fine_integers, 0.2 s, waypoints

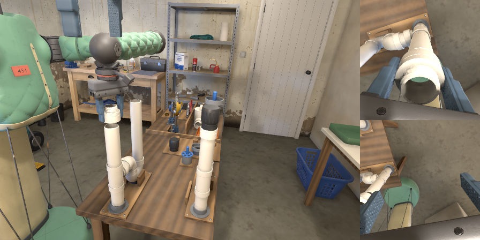R 758 -465 658, 0 0 -100, 0 -100 0, 110. L 621 -196 400, 0 0 -100, -54 -84 0, 57. Base. Camera 945 -786 655, -15 91 -38, 98 18 5
75804,-46496,65827,-31389,2,30,11000,62098,-19554,40029,-30125,8740,0,5653,0,0,0

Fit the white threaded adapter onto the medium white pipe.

75850,-46315,65846,-31402,-2,15,11000,62074,-19522,39462,-30141,8748,-9,4655,1,-6,-5
